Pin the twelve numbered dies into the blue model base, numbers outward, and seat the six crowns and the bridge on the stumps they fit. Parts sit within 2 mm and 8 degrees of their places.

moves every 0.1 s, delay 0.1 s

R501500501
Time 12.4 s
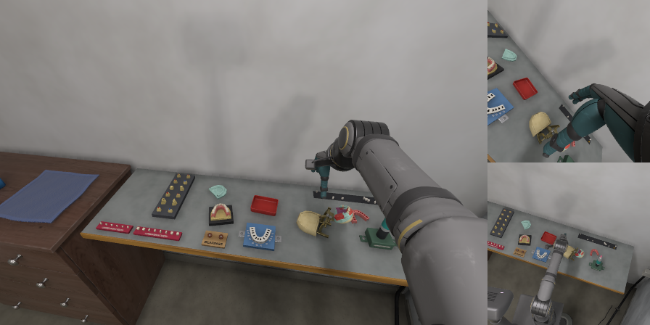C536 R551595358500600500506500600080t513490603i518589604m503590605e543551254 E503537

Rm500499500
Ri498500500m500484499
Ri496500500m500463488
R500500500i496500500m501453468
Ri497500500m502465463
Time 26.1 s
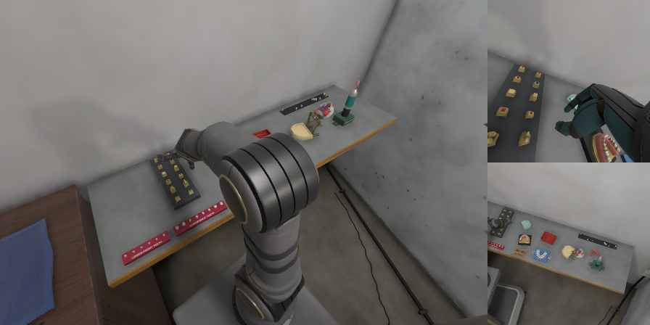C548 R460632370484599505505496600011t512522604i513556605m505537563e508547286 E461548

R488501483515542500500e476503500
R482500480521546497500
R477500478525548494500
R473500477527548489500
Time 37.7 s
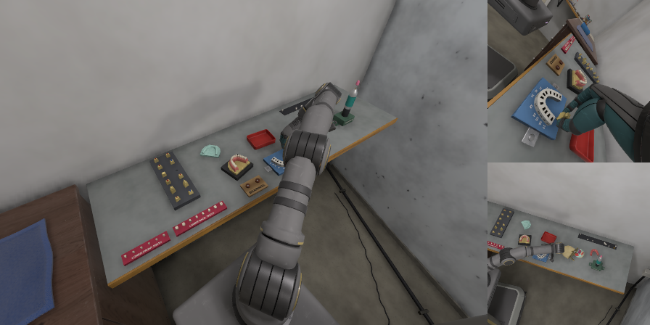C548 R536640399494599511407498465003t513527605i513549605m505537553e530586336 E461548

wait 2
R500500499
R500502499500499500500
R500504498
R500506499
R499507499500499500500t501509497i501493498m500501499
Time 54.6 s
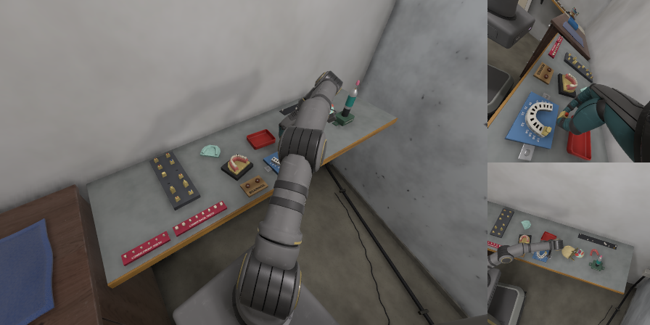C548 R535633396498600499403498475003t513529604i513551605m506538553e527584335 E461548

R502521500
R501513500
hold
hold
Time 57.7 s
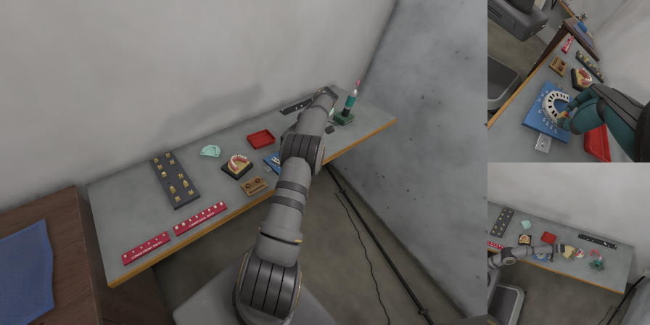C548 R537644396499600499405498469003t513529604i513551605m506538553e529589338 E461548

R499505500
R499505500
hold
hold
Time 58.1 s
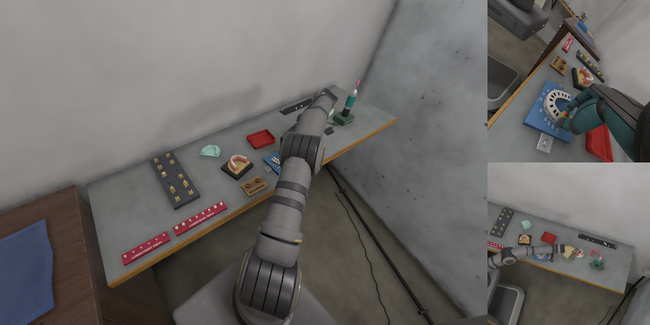C548 R537646396499600499405499469003t513528604i513551605m506538553e529589338 E461548

hold
hold
Rt501503499i501496499
Rt501500500i500500501
Rt500499500i500501500
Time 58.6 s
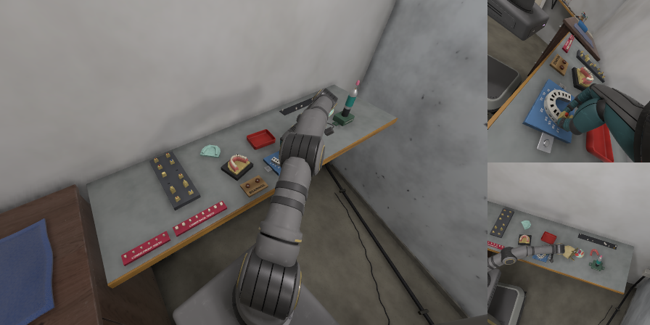C548 R537646396499600499405498469003t513528604i513551605m506538553e529589338 E461548

Rt500499500i500502500
Rt500498500i500502499
Rt500497500i500503500
hold
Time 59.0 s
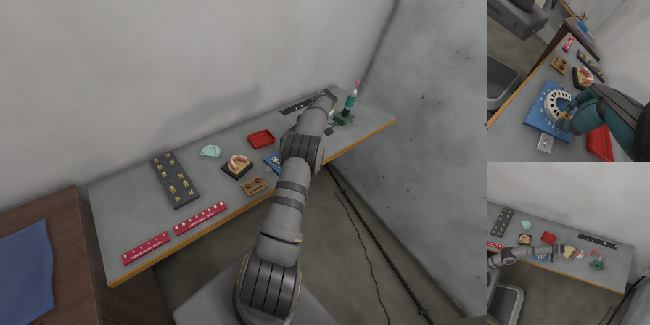C548 R537646396499600499405498469006t513526604i513553605m506538553e529589338 E461548

Rt500497500i500502500m500499504
Rm500500505
Rm500500505
hold
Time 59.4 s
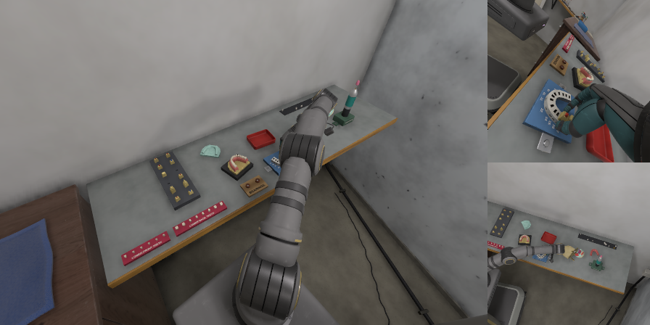C548 R537646396499600499405498469011t513523604i513556605m506537556e529589338 E461548

hold
R500497500m499500502
R500493500
R497486500m500500502
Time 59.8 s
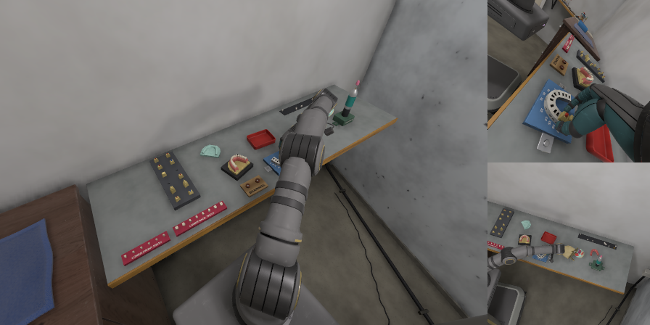C548 R537645396499600499405499469011t513522604i513556605m505537560e529589338 E461548

R493480500500499500500m500500502
R480477500501498500500
R466477500502497501500
R447480499503496501500m500500501
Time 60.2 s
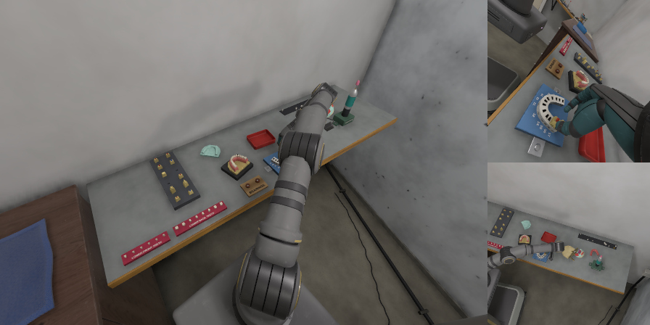C548 R534640396499600500405499468011t513522604i513556605m505537561e528587337 E461548

R431484499503495501500
R419488498504494501500
R413491498504494502500
R410494498504494502500
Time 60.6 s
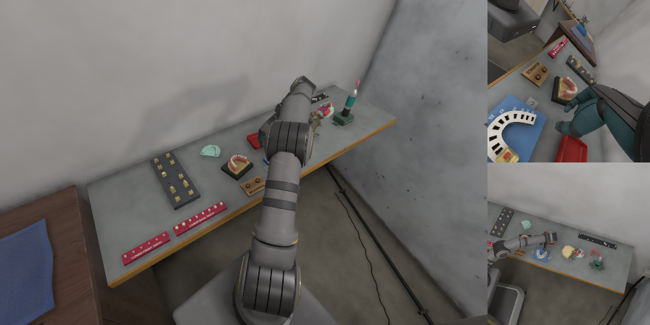C548 R511635396497600504407499463011t513522604i513556605m505537562e516575333 E461548

R409496498504494502500
R409497498504494502500
R409498498505494503500
R409499498505494503500
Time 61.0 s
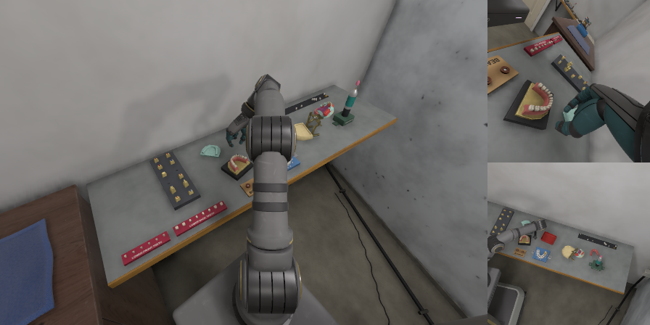C548 R487634396495600507410499457011t513522604i513556605m505537562e509572331 E461548

R409501498505493503500
R409503498504493503500
R409504498504493503500
R412506498504494503500
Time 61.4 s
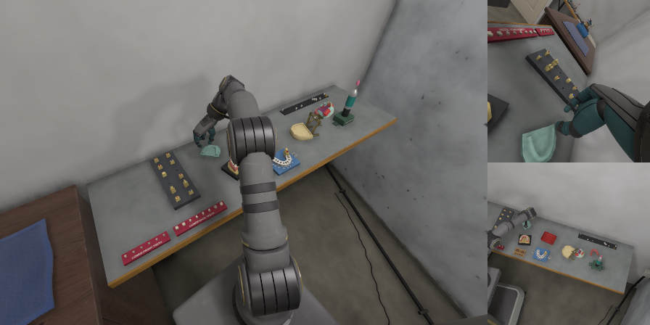C548 R459634396492599512413499451011t513522604i513556605m505537562e500573331 E461548

R416507498504495503500
R428510499504496503500
R442511499503496502500
R462511500
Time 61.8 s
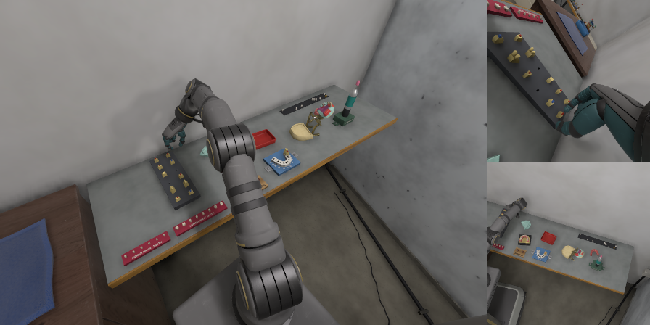C548 R439634392489598515416499446011t513522604i513556605m505537562e495577330 E461548

R478509500
R490506500
hold
hold
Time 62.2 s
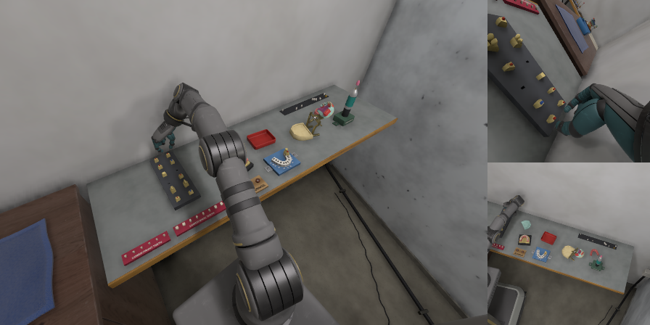C548 R432636392488598516417499444011t513522604i513556605m505537562e491582332 E461548

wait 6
R501503500
R500508500
R500515500
R500520500
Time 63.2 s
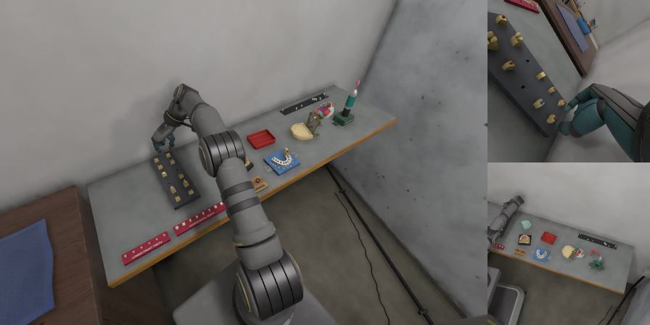C548 R432637392488598516417499444011t513522604i513556605m505537562e491582332 E461548

R500520500
R501517500
R500511500
hold
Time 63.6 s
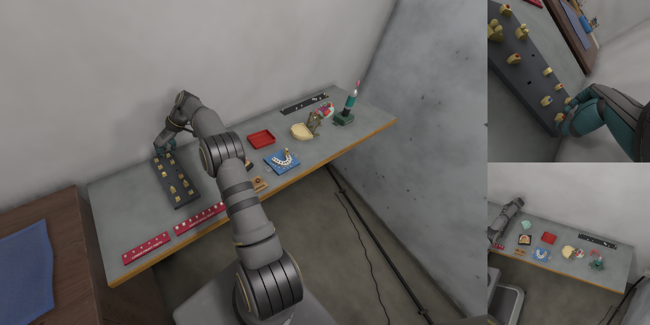C548 R431643392488598516417499444011t513522604i513556605m505537562e490584333 E461548

R500502500
hold
hold
Rt501505500i500496500
R500501500500500501500
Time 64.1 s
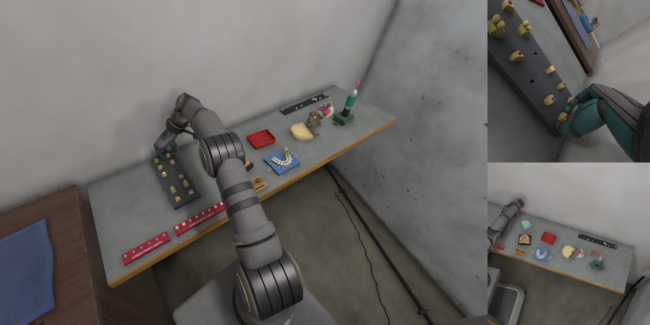C548 R431644393488598516417499444011t512523604i513555605m505537562e490584333 E461548

Rt500505500i500496500
R500501500t500505500i500496500
Rt500505500i500496500
Rt501506500i501495500
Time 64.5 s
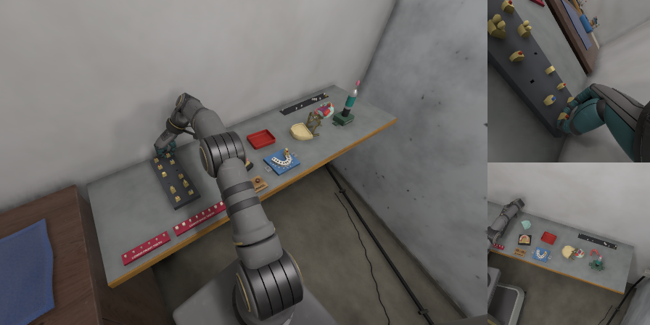C548 R426647396487598516417498444005t512526605i513551606m505537562e485587336 E461548

Rt501504499i500497499
Rt501508497i501493497m500499498
Rt502509497i501492497m500500497
Rt502511497i502491497
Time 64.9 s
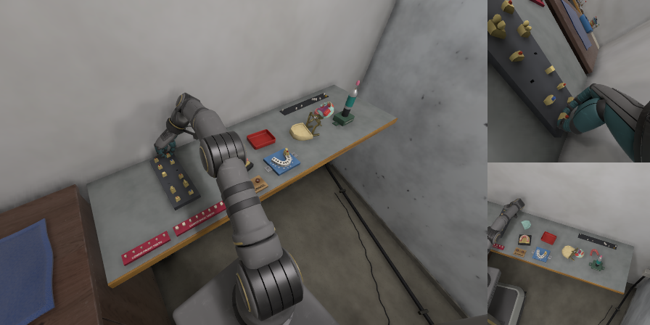C548 R426647396487598516417498444003t512527605i513550605m505537561e485587336 E461548

Rm500500497
hold
Rt502510497m500500497
hold
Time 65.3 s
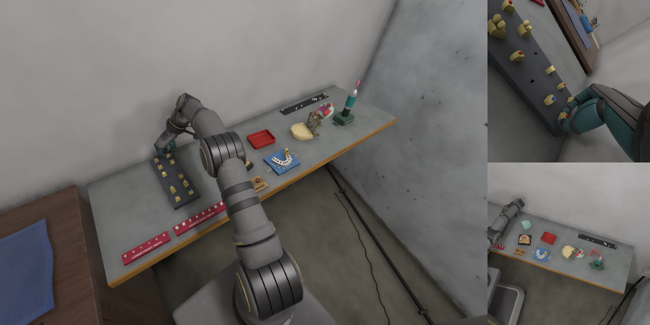C548 R426648396487598516417498444003t512528605i514550605m505537556e485587336 E461548

hold
R500498500m500500498
R500494500
R500486500
R502477500500502500500t502507498i500494498m500500498
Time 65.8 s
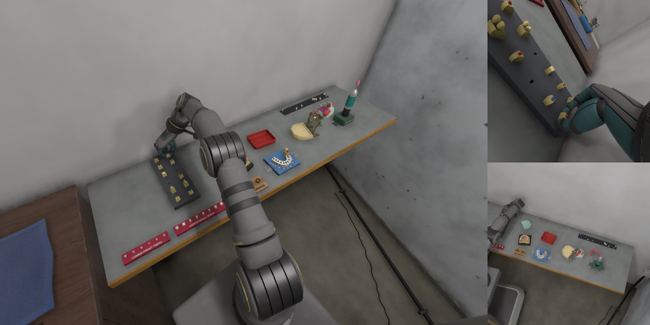C548 R431644392487598516417498444003t512528605i514550605m505537555e491584333 E461548

R508466497500507500500t501505499i499496499m500501500
R516457495500514500500m500500501
R528449491500525500500i501495499m500500503e518441462
R540444487500536500500e524433447
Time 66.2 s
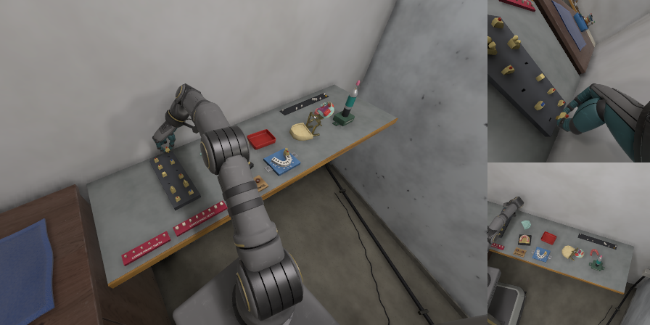C548 R434634392489598517413498451004t513528605i513551606m505537555e492578330 E461548

R550442484500545500500t501506498i501493498
R557443483500551500500t501507498
R561447484500554500500t501508498i501492498m500500499
R562453485499556500500i501491498m500500498
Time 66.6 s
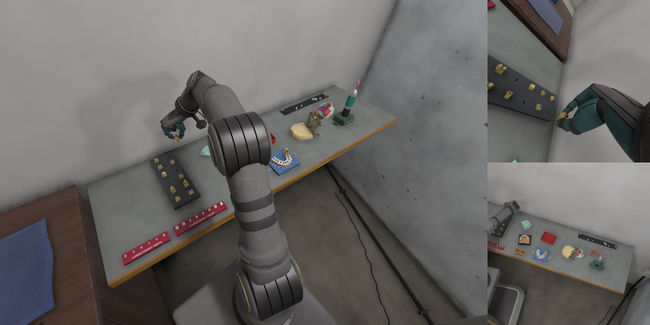C548 R449617387498598521400499495003t513528605i513551606m505537557e500558313 E461548

R562459487499557500500t501509498i502490497
R562465489499557500500m500500498
R561471492500557500500t501510497
R561477495500557500500m500500498
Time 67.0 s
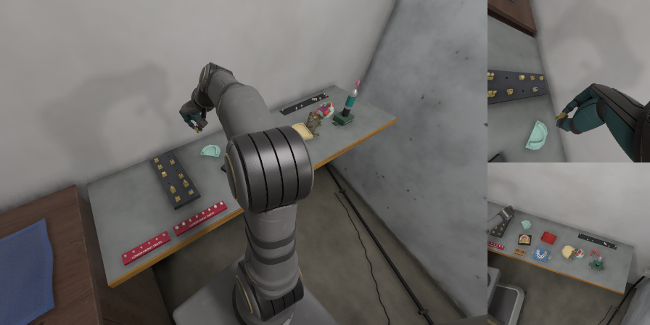C548 R470603383511598517419499558003t513527605i514550606m505537554e510547288 E461548

R561484498500557499500
R562490500500557499500
R563497503500557499500
R563503504501557499500
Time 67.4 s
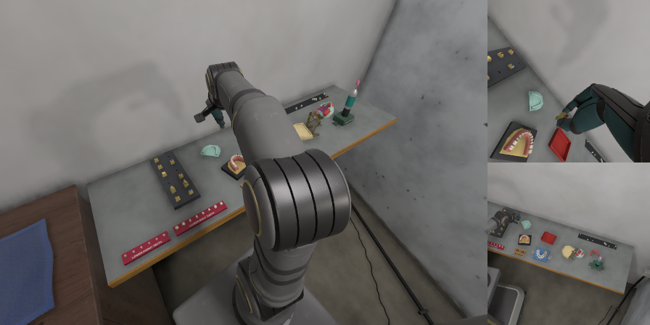C548 R489599382518598508465499594003t513528605i514550606m506537553e514546280 E461548

R563510507501557498500
R564516508500558498500
R564523511500558498500
R565529512500558499500
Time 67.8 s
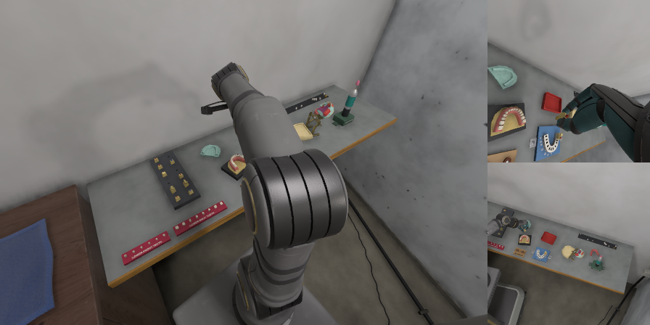C548 R506602383519598498517499599003t513528605i514550606m506537553e513546281 E461548

R565536514500558499500
R565543515500557499500
R563549516500556499500
R560553516500552499500
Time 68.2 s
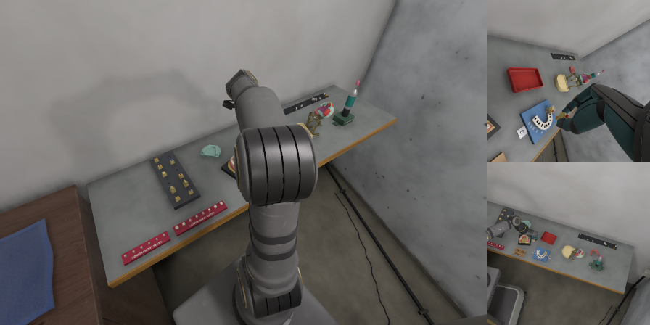C548 R528615387513598485575500566003t513528605i514550606m506537553e510550298 E461548

R551553515500545499500
R540551512500535499500
R526544508500523499500
R515536504500513499500
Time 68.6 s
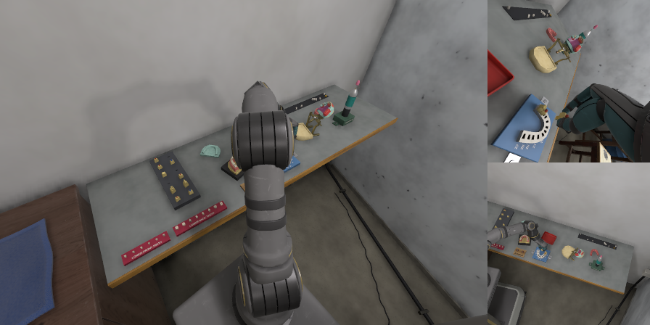C548 R536634393507598481596499529003t513528605i514550606m506537553e503561318 E461548

R507526502
R502517500t500507498i500493498m500500501
R500510500t500505498i500495498m500500502
Rm500500503
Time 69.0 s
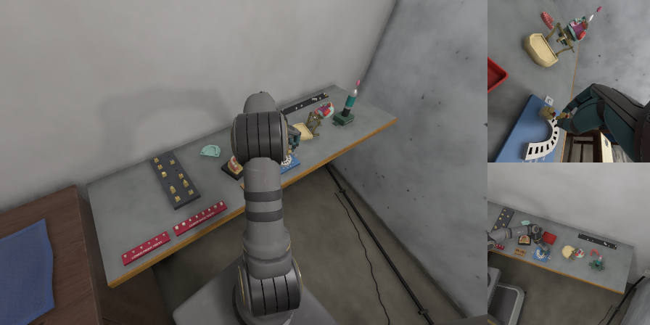C548 R538640394506598480597499524003t512528605i513550606m506537553e503564322 E461548

Rt501505499
Rm500500502
hold
hold
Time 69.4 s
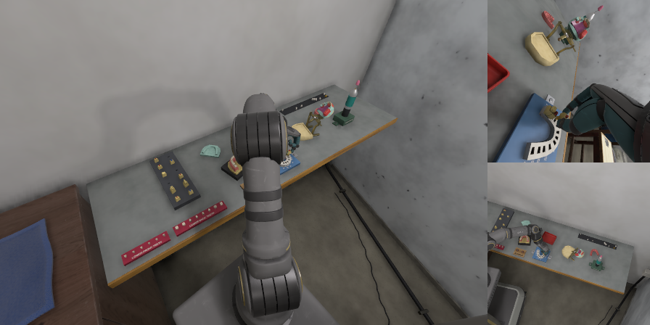C548 R538641394506598480597499524004t512527605i513550605m506537556e503564322 E461548

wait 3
R500500501
R500502501500499500500
R500503502
R500504502
R500504502
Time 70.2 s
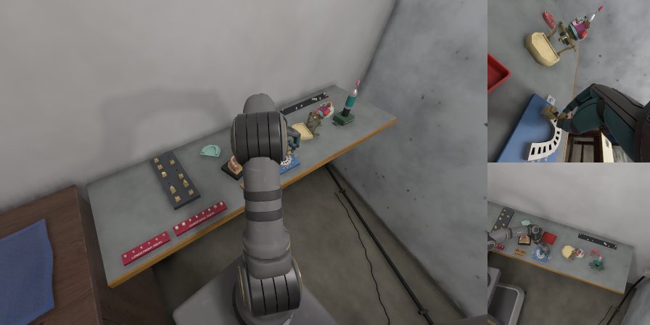C548 R538642394506598480597499525004t512527605i513550605m506537556e503564322 E461548

R500504501
R500504501
hold
hold
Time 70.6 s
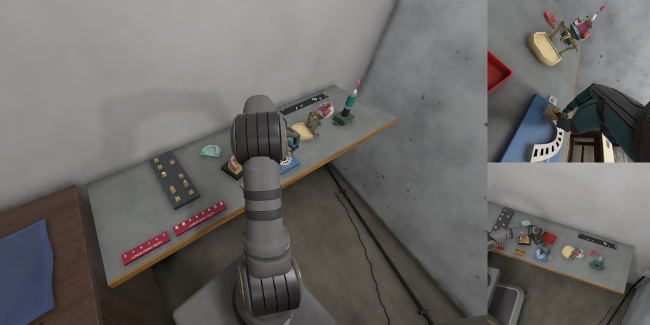C548 R538643394507598480597499525004t512527605i513550605m506537556e503565323 E461548

hold
R500501500
R500503500
R500505500
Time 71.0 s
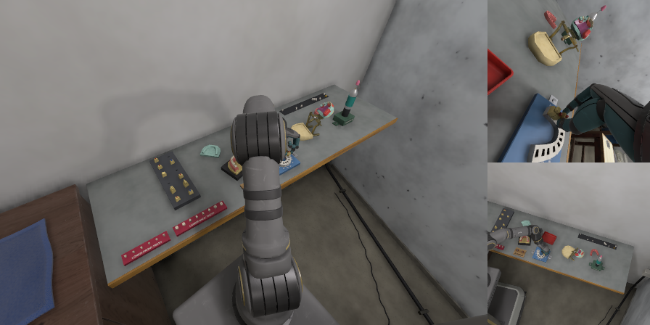C548 R538643395507598480597499525004t512527605i513550605m506537556e503565323 E461548

R500506500
hold
R500503500
hold
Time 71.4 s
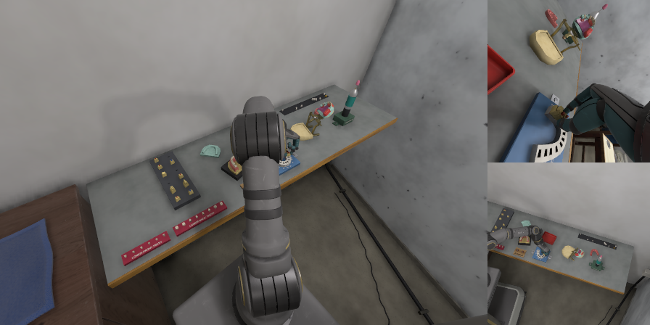C548 R538645394507598480597499525004t512527605i513550605m506537556e503565324 E461548

hold
hold
Rt500505499i501496499m500500501
Rt500502500i500499500m500500501
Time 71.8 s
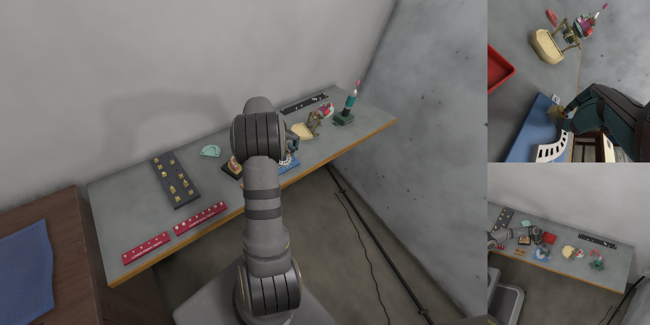C548 R538645394507598480597499525004t512527605i513550605m506537556e503566324 E461548

Rt500499500i500501500m500500499
Rt500499500i500501500m500500499
Rt500498500i500502500
Rt500498500i499503500
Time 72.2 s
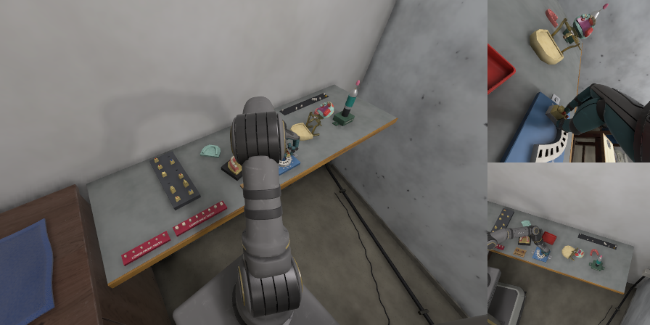C548 R538645394507598480597499525006t512525605i513551606m506537556e503566324 E461548

Rt500495500i499505500m500500501
Rt501497500m500500502
Rt501498499
Rt500500499m500500502
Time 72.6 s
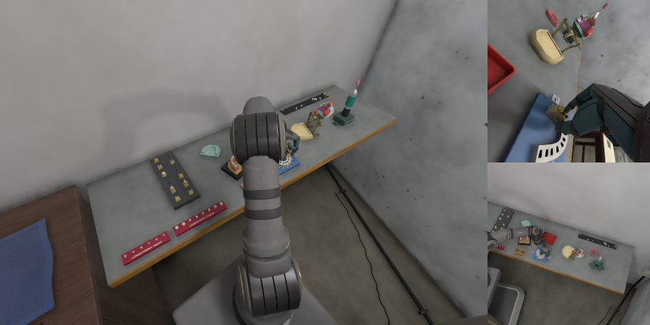C548 R538645394507598480597499525012t513521605i513556606m506537558e503566324 E461548

hold
Rm500500502
hold
Rm500500502
hold
Rm499500502
hold
Rm500500501
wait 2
R499497500
R499493500
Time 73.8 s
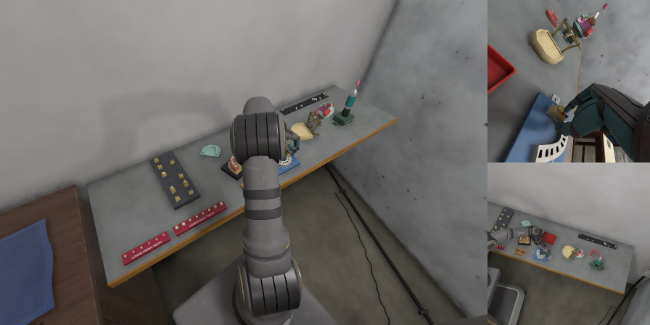C548 R538645394507598480597499525012t513522604i513557606m505537562e503566324 E461548

R498487500
R495481499501499500500
R485478498
R471477496503497501500
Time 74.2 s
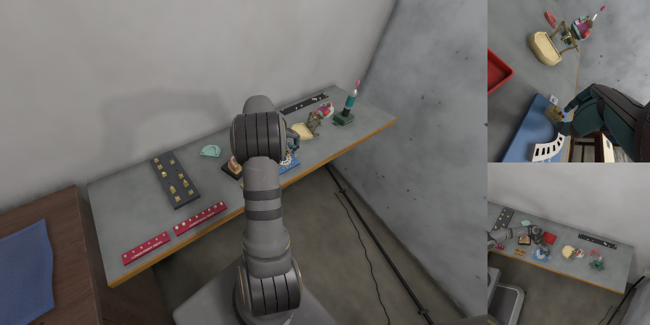C548 R538642394507598481597499525012t512522604i513557606m505537562e503565323 E461548

R453480494504496501500
R438484492505495502500
R426488491506494502500
R419491490506493502500
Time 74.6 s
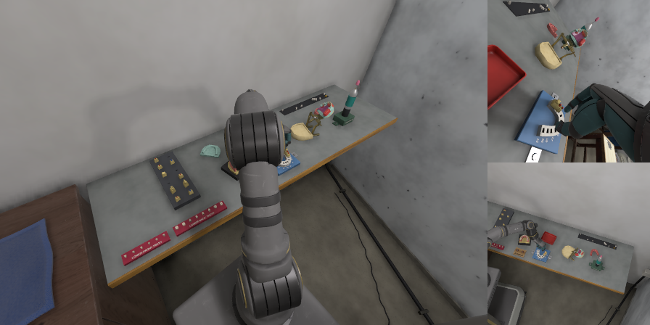C548 R526636393506599485596498529012t512522604i513557606m506537562e500561317 E461548

R416494489507493503500e486493484
R415495489507493503500
R416497489507493503500
R415498489507493503500
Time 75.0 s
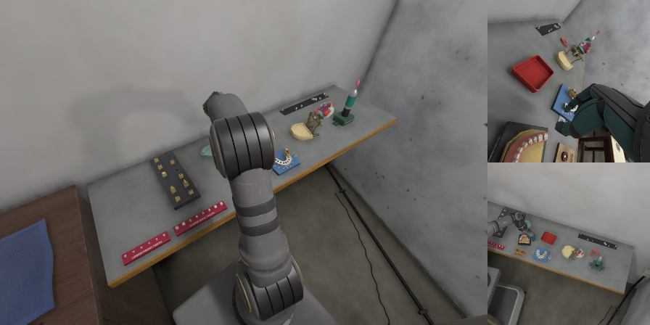C548 R504631387504600493593498536012t512522604i513557606m505537562e500555308 E461548

R415499488507493503500
R415500489507493504500
R415501489507492504500
R415502489507492504500
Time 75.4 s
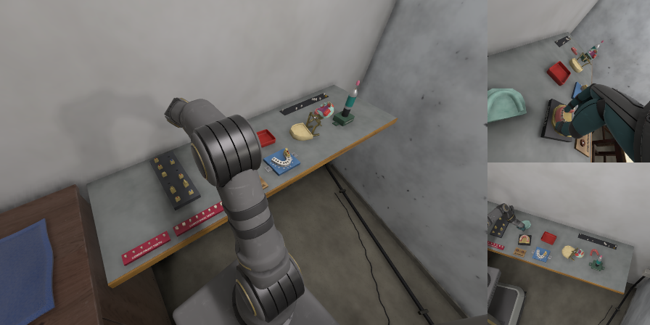C548 R478630384502600501590498543012t512522604i513557606m505537562e492557307 E461548

R415503489507492504500
R416505489506493504500
R418507489506493504500
R422509490506494505500
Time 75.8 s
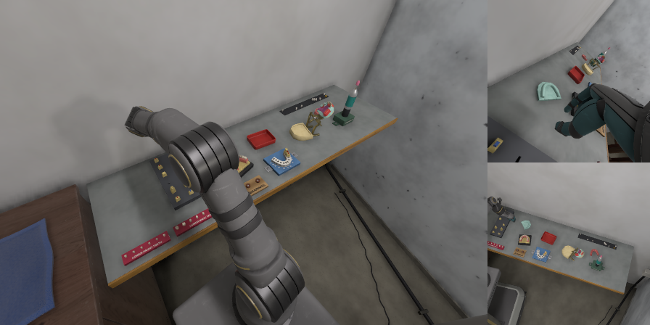C548 R455631381498600507587498549012t512522604i513557606m505537562e485561308 E461548

R434511491505494504500
R448512493504495504500
R466511495
R481509498
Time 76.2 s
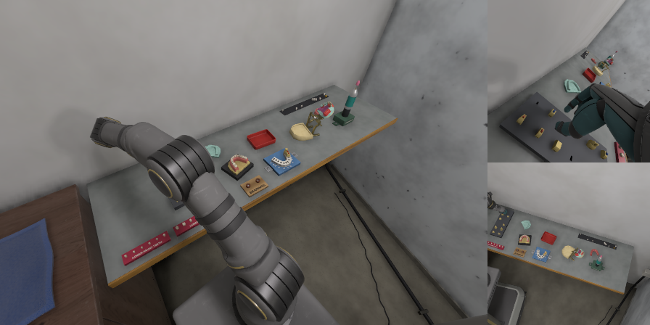C548 R431635378493599513584499555012t512522604i513557606m505537562e474570310 E461548

R491506499501499501500
hold
hold
hold
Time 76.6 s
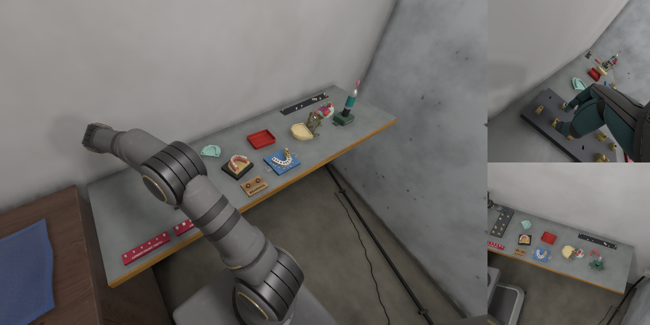C548 R428637378492599514583499556012t512522604i513557606m505537562e473572310 E461548

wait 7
R502499501
hold
hold
hold
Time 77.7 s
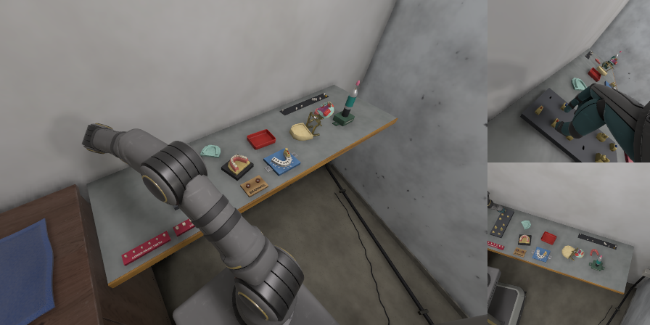C548 R428636378492599514583499556012t512522604i513557606m505537562e473571310 E461548

hold
R501504500
R501508501
R501515501e499505505
R501520501e498507506
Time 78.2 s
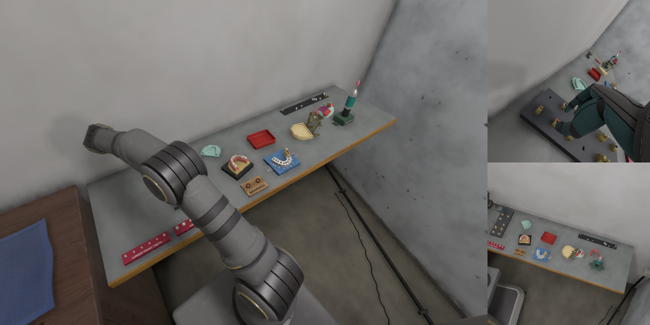C548 R428637378492599514583499556012t512522604i513557606m505537562e473571310 E461548

R501520501e498506506
R501517500
R501511500
hold
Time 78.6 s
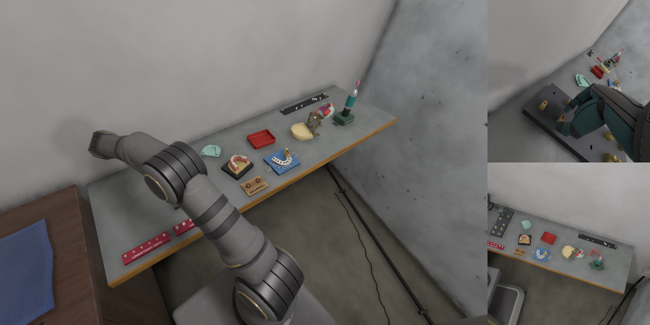C548 R428643378492599514583499556012t512522604i513557606m505537562e472573311 E461548

hold
hold
Rt500502500i500496500
Rt500504500i500494500
Ri500494500
